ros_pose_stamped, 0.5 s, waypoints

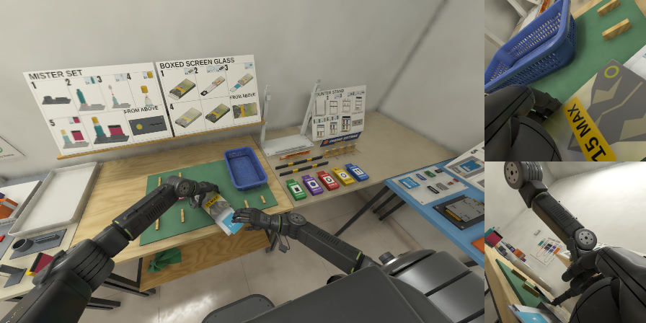R 386 -103 53, 36 70 -62, 28 55 79, 66, tips 13 0 105, 18 78 106, 4 78 106, -11 79 103, -23 80 90. L 555 -5 24, 0 0 -100, -46 89 1, 81, tips 12 14 102, 18 -91 103, 3 -90 105, -10 -90 102, -23 -85 87. Base. Camera 130 -26 662, 67 -22 -71, -31 -95 0
right_pose: {position: {x: 0.3861, y: -0.1026, z: 0.0530}, orientation: {x: 0.212, y: 0.873, z: 0.426, w: 0.103}}
right_gripper: {position: 0.0658}
right_thumb: {thumb_x: 0.0129, thumb_y: 0.0000, thumb_z: 0.1048}
right_index: {index_x: 0.0178, index_y: 0.0784, index_z: 0.1056}
right_middle: {middle_x: 0.0037, middle_y: 0.0785, middle_z: 0.1056}
right_ring: {ring_x: -0.0108, ring_y: 0.0791, ring_z: 0.1025}
right_little: {little_x: -0.0235, little_y: 0.0800, little_z: 0.0899}
left_pose: {position: {x: 0.5551, y: -0.0047, z: 0.0244}, orientation: {x: 0.239, y: -0.971, z: -0.003, w: 0.002}}
left_gripper: {position: 0.0806}
left_thumb: {thumb_x: 0.0119, thumb_y: 0.0136, thumb_z: 0.1020}
left_index: {index_x: 0.0180, index_y: -0.0914, index_z: 0.1031}
left_middle: {middle_x: 0.0033, middle_y: -0.0902, middle_z: 0.1051}
left_ring: {ring_x: -0.0099, ring_y: -0.0898, ring_z: 0.1019}
left_little: {little_x: -0.0232, little_y: -0.0850, little_z: 0.0873}
base: {forward: 0.0000, left: 0.0000, turn_left: 0.000}

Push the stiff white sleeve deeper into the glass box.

right_pose: {position: {x: 0.4057, y: -0.0920, z: 0.0525}, orientation: {x: 0.212, y: 0.874, z: 0.425, w: 0.104}}
right_gripper: {position: 0.0656}
right_thumb: {thumb_x: 0.0130, thumb_y: 0.0005, thumb_z: 0.1048}
right_index: {index_x: 0.0178, index_y: 0.0780, index_z: 0.1055}
right_middle: {middle_x: 0.0037, middle_y: 0.0782, middle_z: 0.1056}
right_ring: {ring_x: -0.0108, ring_y: 0.0793, ring_z: 0.1025}
right_little: {little_x: -0.0233, little_y: 0.0795, little_z: 0.0897}
left_pose: {position: {x: 0.5553, y: -0.0049, z: 0.0235}, orientation: {x: 0.239, y: -0.971, z: -0.002, w: 0.002}}
left_gripper: {position: 0.0766}
left_thumb: {thumb_x: 0.0114, thumb_y: 0.0030, thumb_z: 0.1050}
left_index: {index_x: 0.0179, index_y: -0.0864, index_z: 0.1049}
left_middle: {middle_x: 0.0033, middle_y: -0.0888, middle_z: 0.1051}
left_ring: {ring_x: -0.0109, ring_y: -0.0888, ring_z: 0.1019}
left_little: {little_x: -0.0232, little_y: -0.0848, little_z: 0.0874}
base: {forward: 0.0001, left: 0.0001, turn_left: 0.000}
